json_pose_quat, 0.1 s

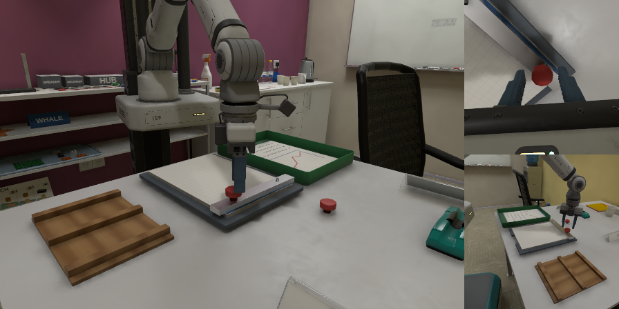R 716 -29 80, 0 1 -100, 91 -42 0, 46. Base. Camera 1188 -300 318, -83 45 -32, 47 88 1
{"arm": {"position": [0.716, -0.029, 0.080], "rotation": [0.001, -0.841, -0.540, -0.003], "gripper": 0.046}, "base": [0.000, 0.000, 0.000]}

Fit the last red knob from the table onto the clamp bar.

{"arm": {"position": [0.729, 0.006, 0.090], "rotation": [0.000, -0.707, -0.707, -0.004]}}
